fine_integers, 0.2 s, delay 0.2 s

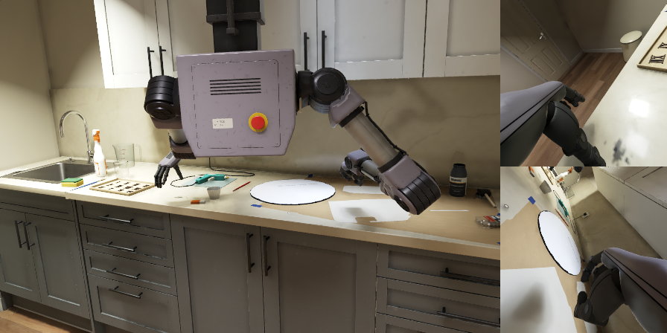R 446 -348 116, 51 -17 -84, 72 62 31, 7, tips 16 31 108, 22 62 109, 5 44 74, -11 40 66, -27 38 59. L 582 424 92, 8 0 -100, 71 -70 6, 96, tips 15 12 123, 26 -105 124, 5 -106 125, -16 -106 122, -40 -102 103. Base. Camera -1046 -156 536, 96 13 -23, 12 -99 -5
44577,-34764,11626,11681,22966,1147,723,1580,3069,10809,2225,6212,10947,500,4370,7418,-1131,4003,6559,-2703,3754,5923,58201,42397,9188,28690,11963,1168,9600,1501,1197,12309,2592,-10542,12444,500,-10618,12530,-1612,-10636,12167,-3972,-10202,10318,0,0,0

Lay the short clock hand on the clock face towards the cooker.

48324,-45351,9280,13064,23157,-831,759,1575,3054,10819,2231,6216,10944,500,4384,7358,-1139,4002,6568,-2707,3753,5931,58211,42405,9202,28694,11966,1182,9600,1500,1195,12310,2592,-10540,12445,500,-10616,12531,-1612,-10636,12167,-3972,-10201,10319,0,0,0
